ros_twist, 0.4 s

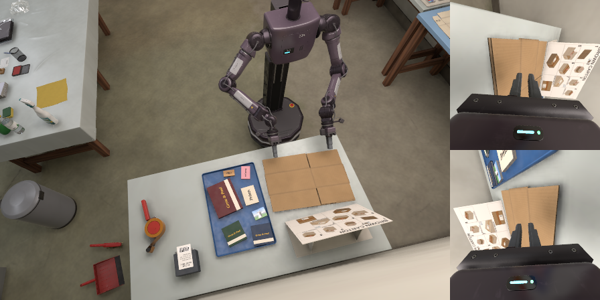R 671 -264 90, 81 -8 -58, -57 6 -82, 14. L 702 62 89, 82 -7 -57, 57 -6 82, 13. Base. Camera 1275 -565 1492, -46 1 -89, 21 97 -10

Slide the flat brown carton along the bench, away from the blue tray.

right_twist: {linear: {x: 0.047, y: -0.003, z: -0.097}, angular: {x: 0.00, y: 0.00, z: 0.00}}
right_gripper: {position: 0.014}
left_twist: {linear: {x: 0.047, y: -0.006, z: -0.100}, angular: {x: 0.00, y: 0.00, z: 0.00}}
left_gripper: {position: 0.013}
cmd_vel: {linear: {x: 0.000, y: 0.000}, angular: {z: 0.000}}
